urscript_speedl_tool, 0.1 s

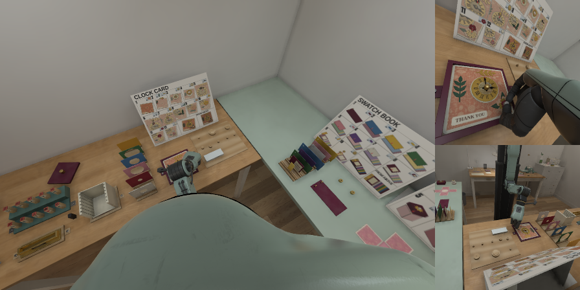R -139 821 403, 0 100 0, 20 0 98, 0, tips 23 41 128, 25 67 130, 8 54 75, -13 52 67. Base. Camera 832, 0 83 56, 100 0 0

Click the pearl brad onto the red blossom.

speedl(in_tool([0.000, 0.000, 0.020, 0.00, 0.00, 0.00]), a=5)
rq_move(255)
set_thumb([0.000, 0.000, 0.000])
set_index([0.000, 0.000, 0.000])
set_middle([0.000, 0.000, 0.000])
set_ring([0.000, 0.000, 0.000])
set_base([0.000, 0.000, 0.00])
